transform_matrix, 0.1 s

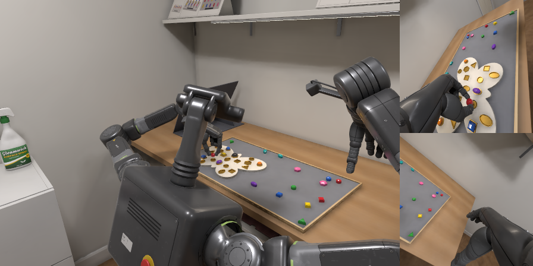R 435 -275 245, 0 0 -100, 100 0 0, 96, tips 15 -12 123, 21 106 124, 4 106 125, -13 107 122, -28 104 102. L 490 307 54, 0 0 -100, -70 71 0, 5, tips 15 -32 124, 16 -60 125, 6 -44 65, -11 -42 58, -22 -41 53. Base. Camera -215 -515 561, 57 73 -36, 77 -63 -6
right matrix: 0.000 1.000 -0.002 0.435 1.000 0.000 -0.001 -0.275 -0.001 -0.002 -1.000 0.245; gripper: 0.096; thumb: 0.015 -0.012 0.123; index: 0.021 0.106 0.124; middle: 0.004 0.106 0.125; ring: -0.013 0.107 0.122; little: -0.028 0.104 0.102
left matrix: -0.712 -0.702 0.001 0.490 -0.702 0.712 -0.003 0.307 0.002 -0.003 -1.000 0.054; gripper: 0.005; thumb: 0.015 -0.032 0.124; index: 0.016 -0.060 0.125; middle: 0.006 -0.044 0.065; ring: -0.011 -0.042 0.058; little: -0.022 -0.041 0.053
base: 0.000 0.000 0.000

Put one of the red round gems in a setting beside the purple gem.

right matrix: 0.000 1.000 -0.003 0.436 1.000 0.000 -0.001 -0.275 -0.001 -0.003 -1.000 0.245
left matrix: -0.713 -0.701 -0.003 0.489 -0.701 0.713 -0.001 0.308 0.003 0.001 -1.000 0.046; gripper: 0.000; thumb: 0.016 -0.039 0.122; index: 0.017 -0.053 0.123; ring: -0.011 -0.043 0.057; little: -0.021 -0.041 0.052
